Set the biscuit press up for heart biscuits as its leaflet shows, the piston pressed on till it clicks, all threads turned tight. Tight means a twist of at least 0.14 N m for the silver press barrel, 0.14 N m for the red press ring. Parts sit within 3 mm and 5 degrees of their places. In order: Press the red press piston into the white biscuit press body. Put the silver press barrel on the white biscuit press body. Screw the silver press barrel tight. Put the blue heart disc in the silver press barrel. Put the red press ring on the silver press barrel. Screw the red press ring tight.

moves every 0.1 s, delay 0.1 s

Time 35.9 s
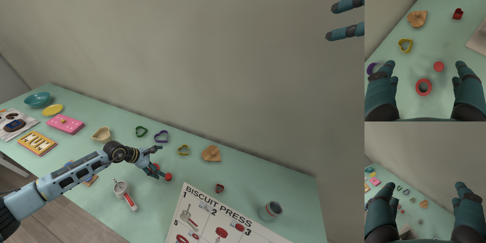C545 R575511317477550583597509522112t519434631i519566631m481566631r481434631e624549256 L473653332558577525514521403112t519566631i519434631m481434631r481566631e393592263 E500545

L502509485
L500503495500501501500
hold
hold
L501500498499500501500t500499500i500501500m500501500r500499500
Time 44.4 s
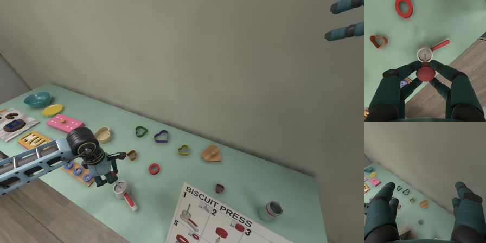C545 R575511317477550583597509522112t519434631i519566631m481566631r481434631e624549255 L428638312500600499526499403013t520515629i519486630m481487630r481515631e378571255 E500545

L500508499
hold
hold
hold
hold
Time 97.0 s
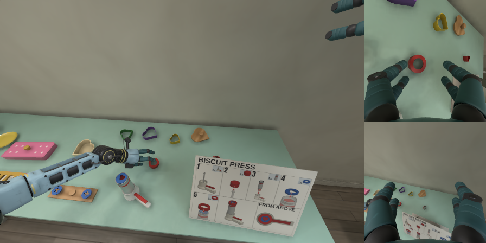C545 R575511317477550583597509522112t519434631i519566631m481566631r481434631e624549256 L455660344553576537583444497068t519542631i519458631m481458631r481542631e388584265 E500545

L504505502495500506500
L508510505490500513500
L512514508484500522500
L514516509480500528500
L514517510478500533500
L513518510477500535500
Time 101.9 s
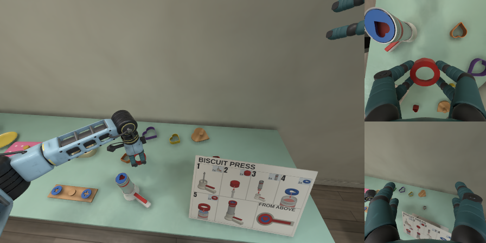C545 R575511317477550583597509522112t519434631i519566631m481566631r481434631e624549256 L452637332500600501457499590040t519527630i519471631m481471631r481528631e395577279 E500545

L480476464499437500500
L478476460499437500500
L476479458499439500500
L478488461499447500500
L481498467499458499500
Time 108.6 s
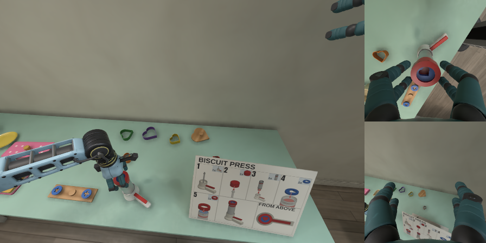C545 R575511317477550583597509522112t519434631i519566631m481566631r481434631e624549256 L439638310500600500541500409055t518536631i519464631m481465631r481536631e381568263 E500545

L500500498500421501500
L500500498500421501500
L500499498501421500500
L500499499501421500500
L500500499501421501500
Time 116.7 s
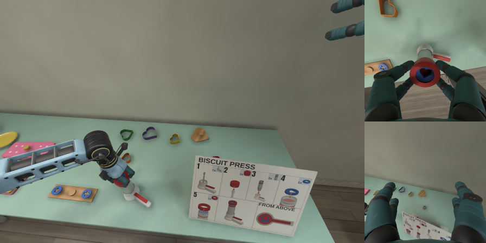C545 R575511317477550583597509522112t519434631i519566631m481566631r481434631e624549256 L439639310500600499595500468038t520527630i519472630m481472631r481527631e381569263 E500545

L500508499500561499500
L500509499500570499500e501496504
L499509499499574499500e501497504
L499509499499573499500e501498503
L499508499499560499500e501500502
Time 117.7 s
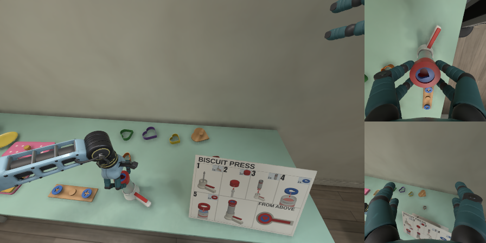C545 R575511318477550584597509522112t519434631i519566631m481566631r481434631e624549257 L439640311499600500488500401038t520526630i519472630m481473630r481527630e381567265 E500545

L500508498499521499500
L500508498499520499500
L500508498499515499500
hold
hold
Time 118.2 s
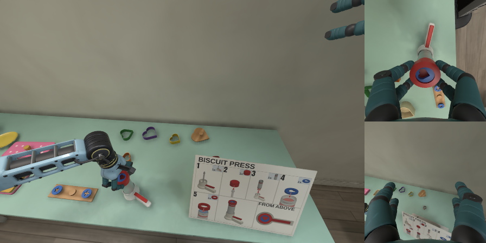C545 R575511318477550583597509522112t519434631i519566631m481566631r481434631e624549257 L439640311500600500467500406038t520526630i519472630m481473630r481527630e380567265 E500545

L499500500500500500500
hold
hold
hold
hold
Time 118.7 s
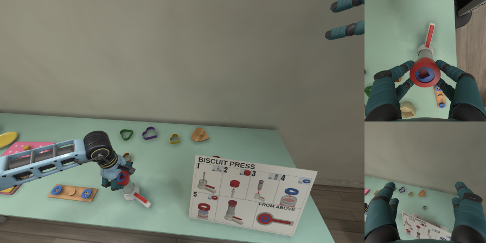C545 R575511317477550583597509522112t519434631i519566631m481566631r481434631e624549256 L439639310500600501467500405038t520526630i519472630m481473630r481527630e380567264 E500545

Lt499473489i500540480m500540480r500460480
L500500499t499487496i500520494m500520494r500480494
Lt500501500i500499500m500499500r500501500
Lt500503500i500497500m500497500r500503500
Lt500504500i500496500m500496500r500504500
L499498499t499513500i500487500m500487500r500513500
L499489499t499528500i500472499m500474500r500528499
L499477499500499500500t499534500i500467500m500467500r500535499
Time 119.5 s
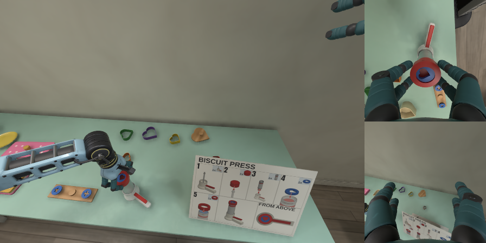C545 R575511317477550583597509522112t519434631i519566631m481566631r481434631e624549256 L439639310500600500467500406058t520537630i519463631m481464631r481536631e380566264 E500545

L500464499502495498500t499522501m500474500r500526500
L500456499504490497500t499511500i500487500r500513500
L500451498506484495500
L499449498507479493500
L499448498508476492500
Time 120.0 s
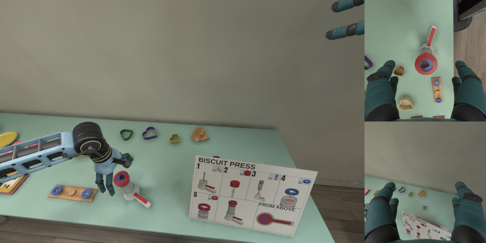C545 R575511317477550583597509522112t519434631i519566631m481566631r481434631e624549256 L439627310502600504475504403112t519566631i519434631m481434631r481566631e378562261 E500545

L499449498508474491500
L499448498508474490500
L499449498507475490500
L499454498505480491500
L499461498504485493500
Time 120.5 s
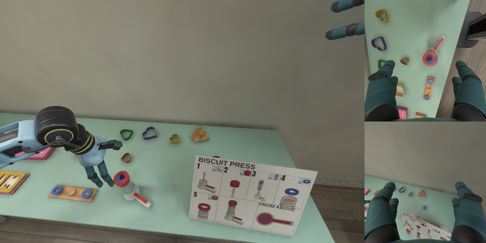C545 R575511317477550583597509522112t519434631i519566631m481566631r481434631e624549256 L439607310511598517509516402112t519566631i519434631m481434631r481566631e375556252 E500545

L499474499502491495500
hold
hold
L500498499
hold
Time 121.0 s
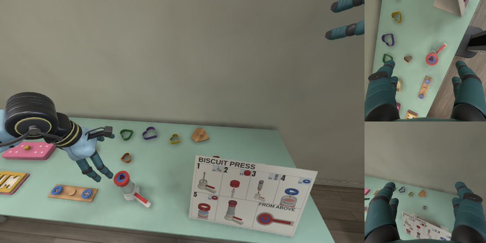C545 R575511317477550583597509522112t519434631i519566631m481566631r481434631e624549256 L439597310515597521523518404112t519566631i519434631m481434631r481566631e374553249 E500545

hold
hold
hold
hold
hold
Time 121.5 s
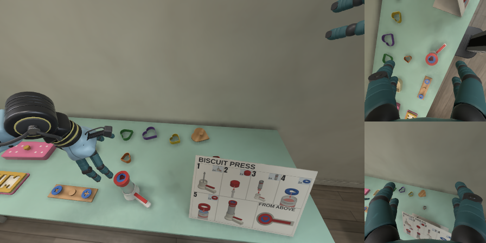C545 R575511317477550583597509522112t519434631i519566631m481566631r481434631e624549256 L439597310515597521523518404112t519566631i519434631m481434631r481566631e374553249 E500545

hold
hold
hold
hold
hold
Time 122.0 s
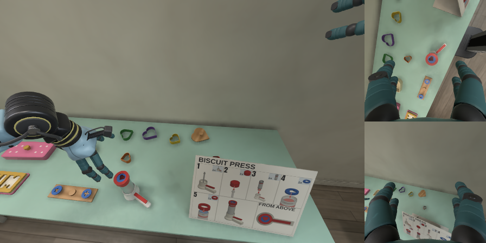C545 R575511317477550583597509522112t519434631i519566631m481566631r481434631e624549256 L439597310515597521523518404112t519566631i519434631m481434631r481566631e374553249 E500545

done
